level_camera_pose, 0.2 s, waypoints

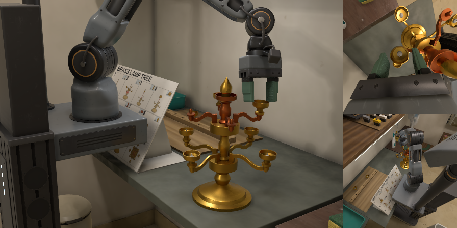R 228 256 1044, 2 97 -25, -95 -6 -30, 54. Base. Camera 533, 0 28 96, 100 -1 0
R557564511502597475405494470054 B500500500

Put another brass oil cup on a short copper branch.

R555559517505597475407495463054
